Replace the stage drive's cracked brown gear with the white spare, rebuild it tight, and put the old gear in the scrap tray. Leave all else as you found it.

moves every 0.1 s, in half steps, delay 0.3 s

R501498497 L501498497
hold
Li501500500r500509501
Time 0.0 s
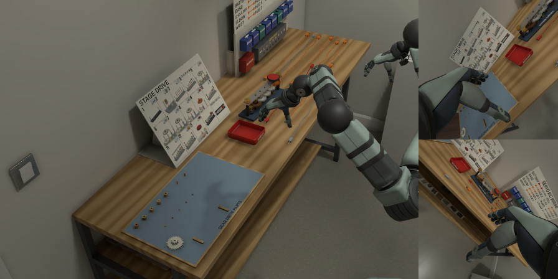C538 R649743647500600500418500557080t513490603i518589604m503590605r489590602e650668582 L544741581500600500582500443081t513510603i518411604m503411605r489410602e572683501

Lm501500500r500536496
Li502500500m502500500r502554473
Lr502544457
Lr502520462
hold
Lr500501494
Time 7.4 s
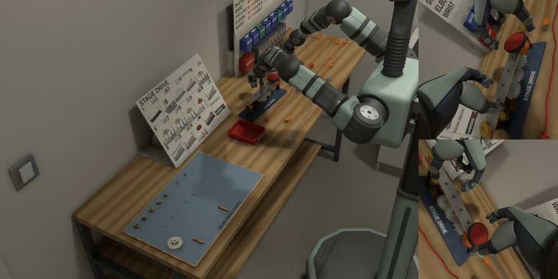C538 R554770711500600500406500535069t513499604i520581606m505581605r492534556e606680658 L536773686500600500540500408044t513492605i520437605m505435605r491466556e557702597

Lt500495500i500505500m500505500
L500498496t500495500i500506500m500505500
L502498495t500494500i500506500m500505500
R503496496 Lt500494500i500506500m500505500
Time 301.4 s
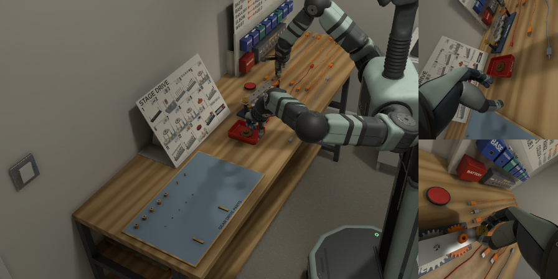C538 R562776720500600499520501598017t512523604i521553606m505553605r491536547e587674661 L527766601499600501537501407040t513487605i520435605m506434606r491466555e560700515

R501498497500610500500
R501498497500612500500t507517495
R501498497500612500500
R500498496500608500500t510518494
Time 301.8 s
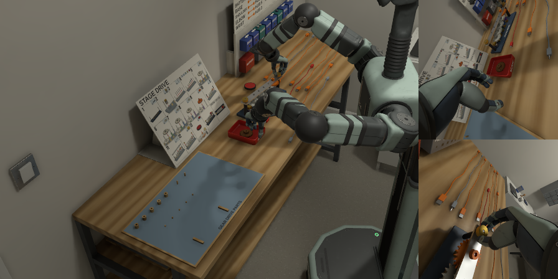C538 R561776720500600500586500552017t510523604i521553605m505553605r491536547e579686665 L527766601499600501537501407040t513487605i520435605m506434606r491466555e560700515

R500498496500574500500
R501498493498528501500
Rt510516495i497491497m499489496
hold
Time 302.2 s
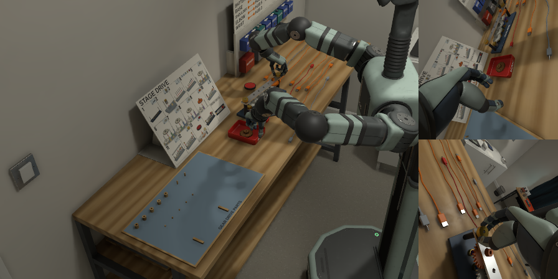C538 R561776720500600501596500472016t509523604i521551605m505554605r491536547e576703674 L527766601499600501537501407040t513487605i520435605m506434606r491466555e560700515

Rt511519494i497490496m500489495
R502498495500500500500t510524491i496487495m500487494
R502498495500504500500t510525490
R501498493500532500500
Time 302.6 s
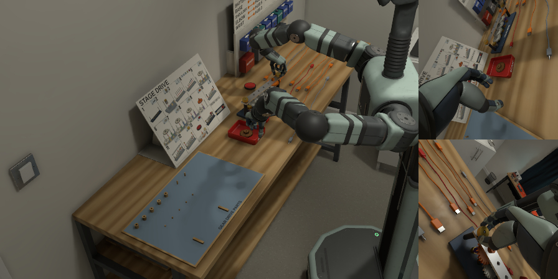C538 R561776720500600501592500460016t510523604i522551605m505554605r491536547e576705676 L528766601499600501537501407040t513487605i520435605m506434606r491466555e560700515

R501498493500564500500e517524536
R502498495498556501500
hold
R500498491500506500500t513525490i496487494
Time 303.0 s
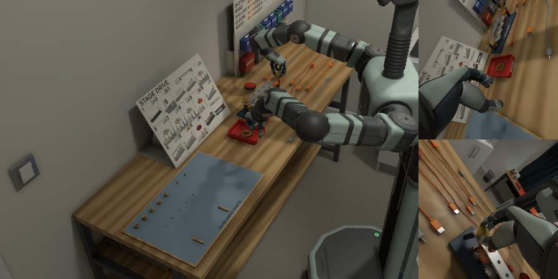C538 R561776720500600501587500451016t510524604i521551605m505554605r491536547e576707677 L528766601499600501537501407040t513487605i520435605m506434606r491466555e560700515

hold
Rt514527489i496486494m499485493
Rt514528488m499484493
R500498491499504503500t514529487i496485494
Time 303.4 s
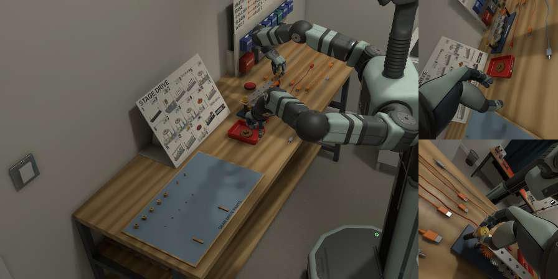C538 R561776721500600501573500431016t509524604i521551605m505554605r491536547e579709681 L528766601499600500537501407040t513487605i520435605m506434606r491466555e560700515

R500498491499538503500t515529487e518502525
R500498491500578500500e535506545
R498498492500568500500
R498496492498530501500
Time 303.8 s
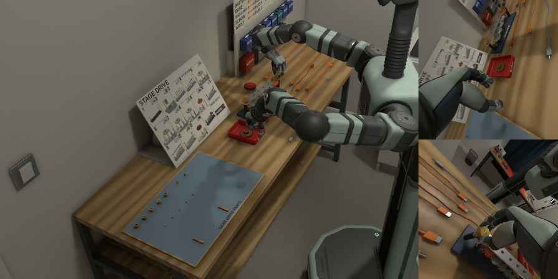C538 R562777721500600501572500430015t509524604i521551605m503553605r491536547e579708681 L528766601499600500537501407040t513487605i520435605m506434606r491466555e560700515

Rt507528487i497484493m502481491
R493498494501500502500t493515493i499490496m502486494
Rt493510496i499489496
R502498504t492510496i499489496m497491496
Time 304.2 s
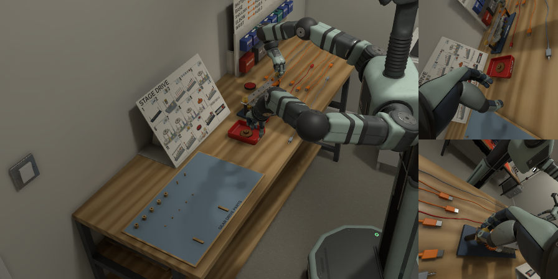C538 R563777720501600500538500408000t524538599i518545603m503551604r491536547e585709688 L528766601499600500537501407040t513487605i520435605m506434606r491466555e560700515

R502500504t495511495i499488495m497491496
R500500500t494502499i500495498m499497498r500500501
R501500497t490479506i502515502m500517503r500499504
R501502497t489461506i503531502m501530503
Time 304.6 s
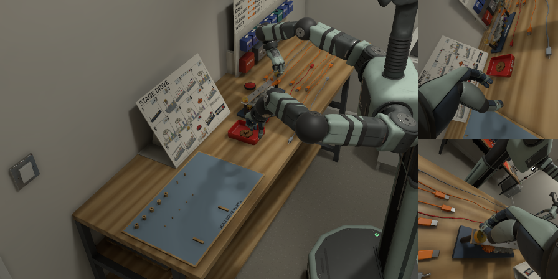C538 R561776719500600500538500407000t524543598i518545604m506545603r491536547e584709688 L528766601499600501537501407040t513487605i520435605m506434606r491466555e560700515

Rt489457506i502529502m500533503r500499505
R498500501t488450503i500522499m500522500r500499505
R496500506t487446498
R494492510500488500500t487445493
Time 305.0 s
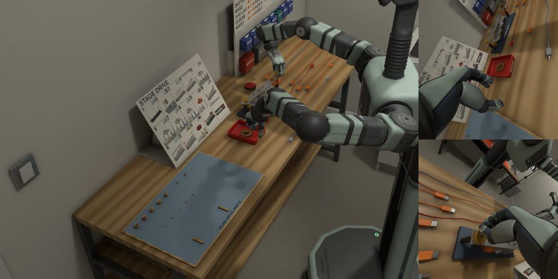C538 R562776719500600500537500407006t522540599i520559606m505558605r491535550e585708688 L528766601499600501537501407040t513487605i520435605m506434606r491466555e560700515

R494478512500478500500t490450490
R487472515500454500500t495464487
R480468509500426500500t500498499
R472474507500412500500t504515505
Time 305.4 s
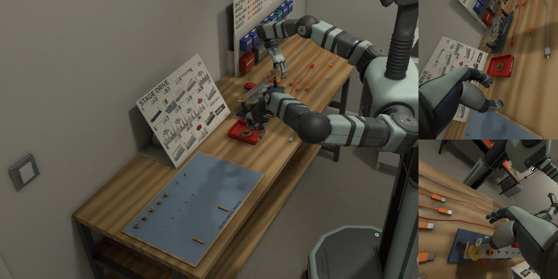C538 R561773717500600501539501408061t511506605i520580605m505580606r491534555e584706687 L528766600499600501537501407040t513487605i520435605m506434606r491466555e560700515

R461482507500410500500t505520508
R454492515500412500500t503515505
R450500520501412502500
R450502520501412502500t501503500
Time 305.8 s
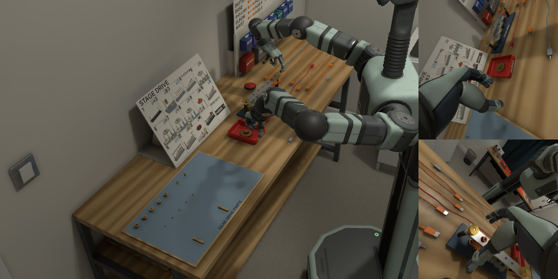C538 R556768721500600500577500436080t509482599i520581605m505580606r491534555e579704680 L527766602499600500537501407040t513487605i520435605m506434606r491466555e560700515

R449498518501410502500
R450496517501410502500
R454498515501412502500
R460506514501412502500
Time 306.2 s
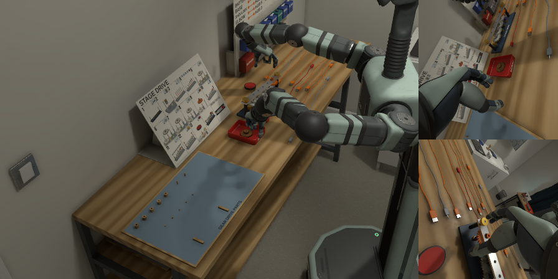C538 R545767725500600500600500497070t512497605i520581605m505580606r491534555e573708672 L527766601499600500537501407040t513487605i520435605m506434606r491466555e560700515

R466516512501412502500
R476526509501412502500
R485534505503410501500
R492542502501410502500e493492461
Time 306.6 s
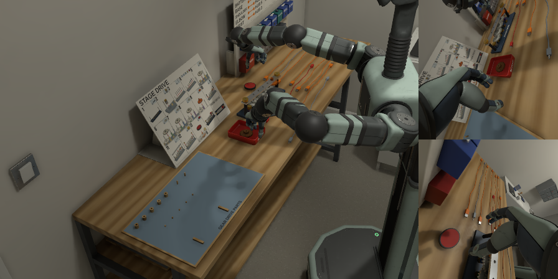C538 R535768729500600500580500560070t513498605i520581605m505580606r491534555e571704664 L528766601499600501537501407040t513487605i520435605m506434606r491466555e560700515

R496548500501414502500
R500552500501412502500
R503554501501412502500
R503554501501414502500
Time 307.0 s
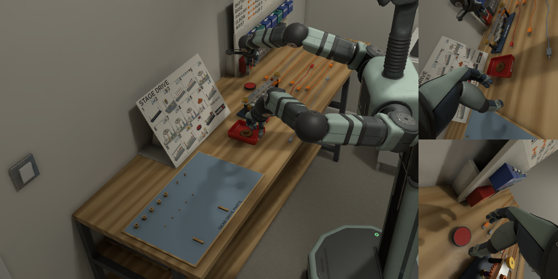C538 R530775731500600500526500597070t513498605i520581605m505580606r491534555e569699654 L528766601499600501537501407040t513487605i520435605m506434606r491466555e560700515

R502552499501420502500
R502532499501448502500
R504512500500478500500
hold
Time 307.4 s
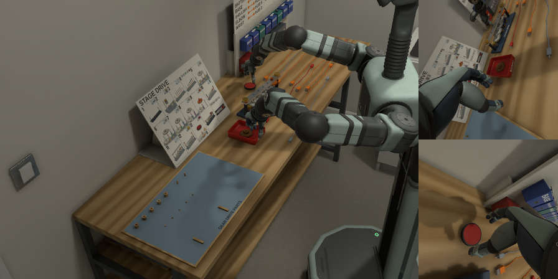C538 R530787731501600500461500592070t513498605i520581605m505580606r491534555e569702655 L527766601499600501537501407040t513487605i520435605m506434606r491466555e560700515

hold
hold
hold
R500500500
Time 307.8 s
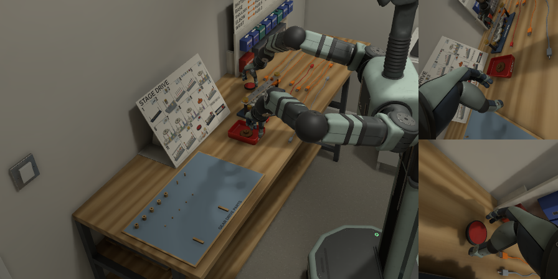C538 R530792732501600500440500580070t513498605i520581605m505580606r491534555e569704659 L528766601499600501537501407040t513487605i520435605m506434606r491466555e560700515

hold
R502498499
hold
hold
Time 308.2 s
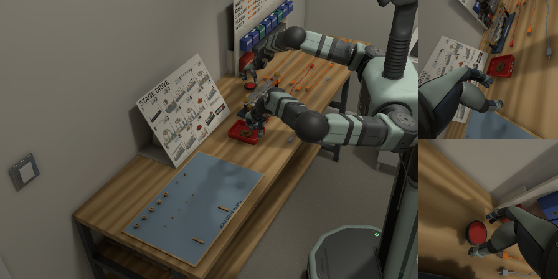C538 R530792732500600500441500580070t513498605i520581605m505580606r491534555e569704659 L528766601499600501537501407040t513487605i520435605m506434606r491466555e560700515

R501508497t500501500i500499500m500499500
R501520497t500504500i500495500m500496500
R501524497t500505500m500495500
R502520499t500504500i500495500m500495500
R502510499t500504500i500495500m500495500
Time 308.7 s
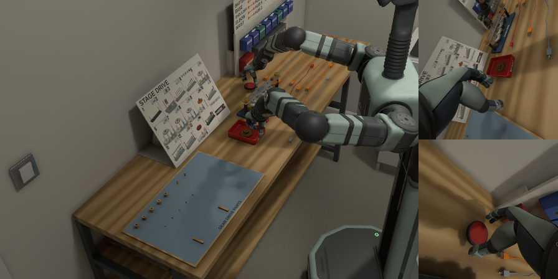C538 R530793732500600500441500580069t513498605i520580605m505580606r491534555e569705660 L528766601499600501537501407040t513487605i520435605m506434606r491466555e560700515

Rt500504500i500495500m500495500
Rt500504500i500495500m500495500
R503498496500498500500t500504500i500495500m500495500
Rt500504500i500495500m500495500
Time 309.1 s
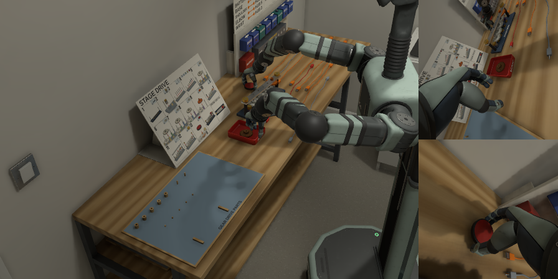C538 R530797732500600500441500580057t513504605i520573605m505573606r491534555e569708660 L527766601499600501537501407040t513487605i520435605m506434606r491466555e560700515

Ri500498500m500498499
Rt500513500i499495500m500495499r500500498
Rt501522498i499491499m500491498
R502498499t501524497i499489499m500490498r500500497
R502494499t501524496i499488498m500488497
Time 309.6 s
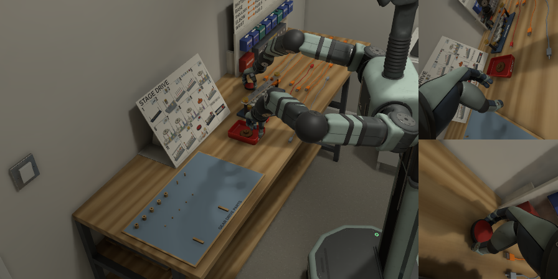C538 R530797732500600500440500580051t513506605i520569605m505569605r491534555e569708660 L528766601499600501537501407040t513487605i520435605m506434606r491466555e560700515

R502478499r500500498
R501454497501502502500r500500498
R503432496r500500498e504464485
R503414496500502500500
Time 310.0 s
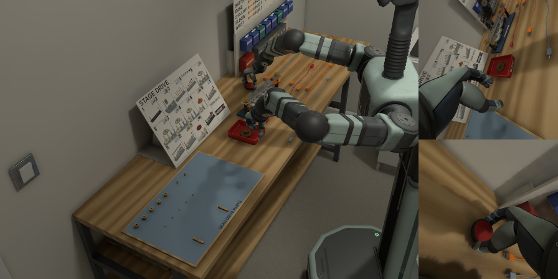C538 R530796732501600500440500580048t513508605i520569605m505569605r491534552e569708661 L527766601499600501537501407040t513487605i520435605m506434606r491466555e560700515

R501408497t502524496r500501498
R505412497500502500500
R523424483500502500500
R544438466500502500500r500501498
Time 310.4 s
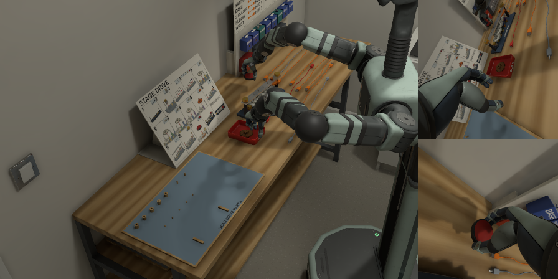C538 R530781732500600500441500581048t513508605i520569605m505569605r491534550e570699658 L528766601499600501537501407040t513487605i520435605m506434606r491466555e560700515

R565460447500502500500
R580484435e509470436
R584500434500502500500
R578510441499504498500
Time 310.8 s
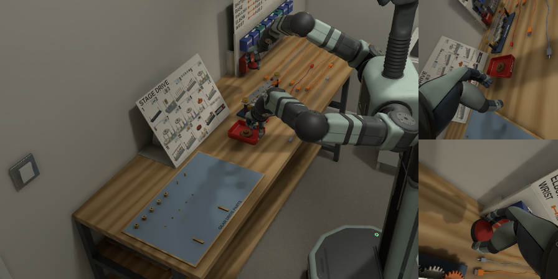C538 R536767727500600500442500582048t513508605i520569605m505569605r491535548e574687652 L527766601499600500537501407040t513487605i520435605m506434606r491466555e560700515

R550524461
R521534483
R505526497
hold
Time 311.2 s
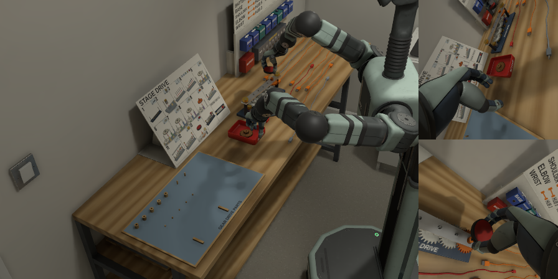C538 R552768714500600500444500583048t513508605i520569605m505569605r491536547e576681639 L528766601499600501537501407040t513487605i520435605m506434606r491466555e560700515

hold
hold
hold
hold
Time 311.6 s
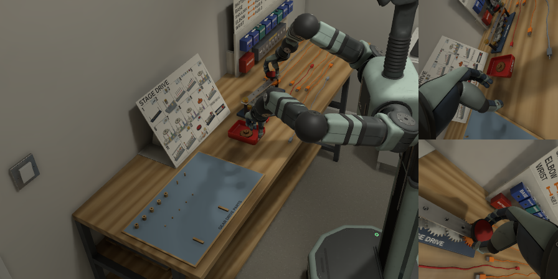C538 R553772713500600500444500583048t513508605i520569605m505569605r491536547e575683638 L527766601499600501537501407040t513487605i520435605m506434606r491466555e560700515

R504504498510500511500
R506510495518500520500
R508510494514500515500
R505506497
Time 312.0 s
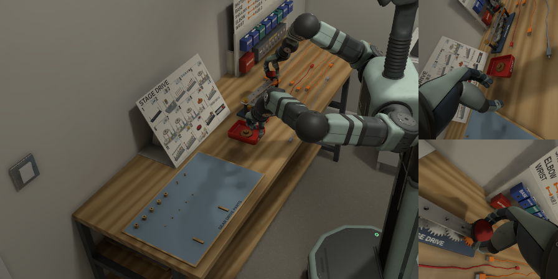C538 R553772713499600501444499583048t513508605i520569605m505569605r491536547e575683638 L528766601499600501537501407040t513487605i520435605m506434606r491466555e560700515

R501502502
R498502505
R498502505
R497502504499500498500
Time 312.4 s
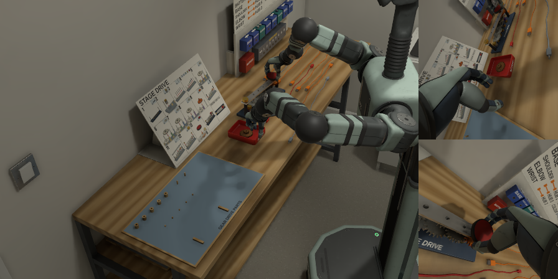C538 R554774713491599509445487582048t513508605i520569605m505569605r491536547e574685636 L528766601499600501537501407040t513487605i520435605m506434606r491466555e560700515

R499500503492500493500
R499500503484500490500
R501500502484500490500
R504500498489500492500
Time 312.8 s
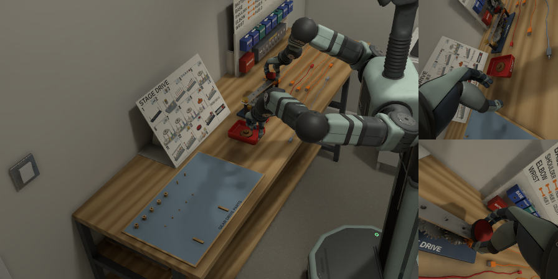C538 R553774713492599508445489583048t513507605i520568605m505568605r491536547e573686637 L528766601499600501537501407040t513487605i520435605m506434606r491466555e560700515

hold
hold
hold
R502498499498500501500
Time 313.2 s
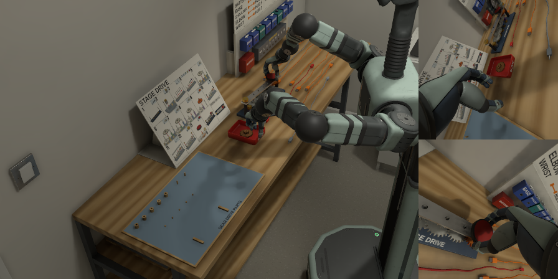C538 R553775714499600498444501583048t513507605i520568605m505568605r491536547e574684641 L527766601499600501537501407040t513487605i520435605m506434606r491466555e560700515

hold
R503500501t504536490i498482497m500483496
Rt504542487i498479496m500480495
R502504499t504544485i497477495m500478494
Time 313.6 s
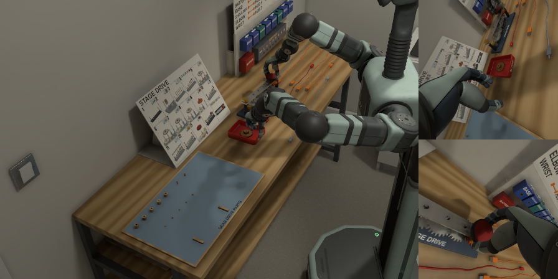C538 R553775713499600497444502583048t513508605i520568605m505568605r491536547e575684641 L528766601499600501537501407040t513487605i520435605m506434606r491466555e560700515

R501508497i497476495
R503512496r500501500
R504518498
R502522499
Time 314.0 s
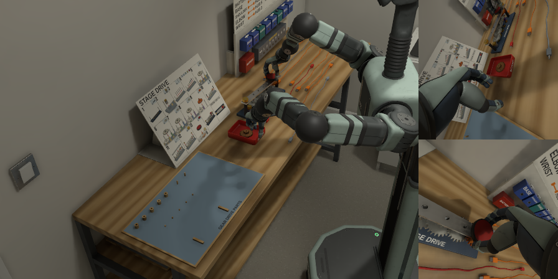C538 R553775714499600497444502583047t513509605i520568605m505569605r491536547e575684642 L528766601499600501537501407040t513487605i520435605m506434606r491466555e560700515

R502524499
R504524498
hold
R503516496
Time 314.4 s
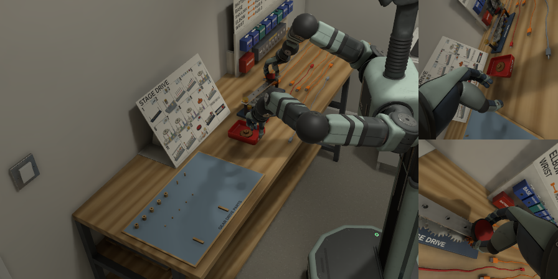C538 R553776714498600498444500583047t513508604i520568605m505568605r491537547e574684642 L528766600499600501537501407040t513487605i520435605m506434606r491466555e560700515

R503506496e495508494
R504500498
R504494498
R504490498
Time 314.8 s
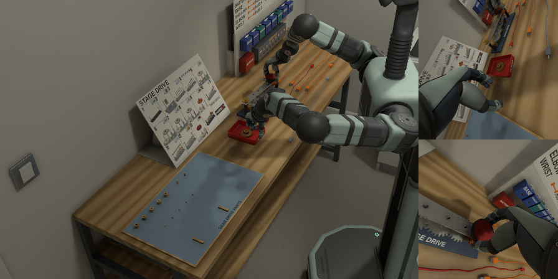C538 R553776713498600498444501583047t513508604i520568605m505568605r491537547e574685642 L528766601499600501537501407040t513487605i520435605m506434606r491466555e560700515

hold
hold
Rt502532493i499483498m500484496
Rt500510499i500495499m500495499
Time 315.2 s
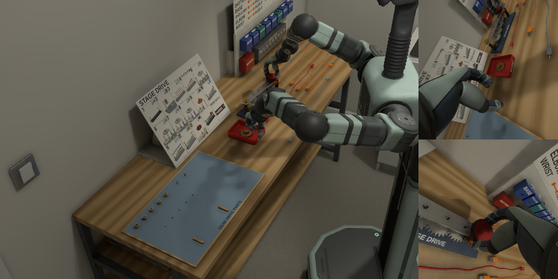C538 R553775713499600497444502583047t513508604i520568605m505568605r491537547e574684641 L527766601499600500537501407040t513487605i520435605m506434606r491466555e560700515

Rt500499500i499500500m500501500
Ri499501500
Ri499501500m500501500
R501492497t500501500i500501500m500501500
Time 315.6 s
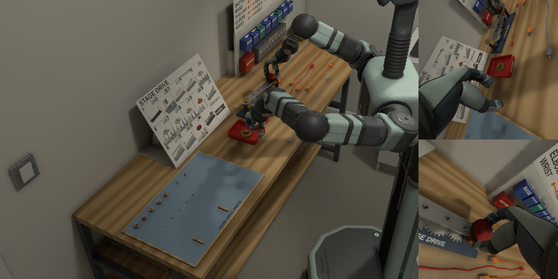C538 R553775714499600497444502583049t514507605i521569605m505569605r491537547e574684641 L527766601499600501537501407040t513487605i520435605m506434606r491466555e560700515

R501476497t500498500i500503500m500503500
R501454497t500494499i500506500m500506500r500499503
R504434498t499493500i500509500m500509500r500499504
R506422499t499496500r500499504
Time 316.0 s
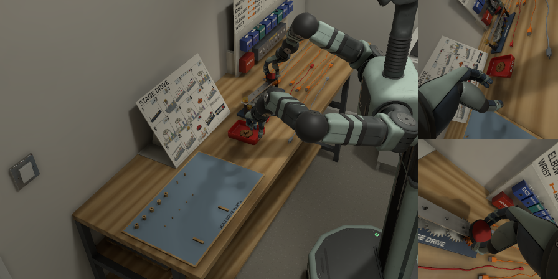C538 R553773714499600497444502583052t513506604i520571605m505570605r491537547e575684641 L528766601499600501537501407040t513487605i520435605m506434606r491466555e560700515

R514420507i500503500m500503500r500499504
R528428518t500501500i500499500m500499500r500499504
R553454537
R573480551r500499502e521482550
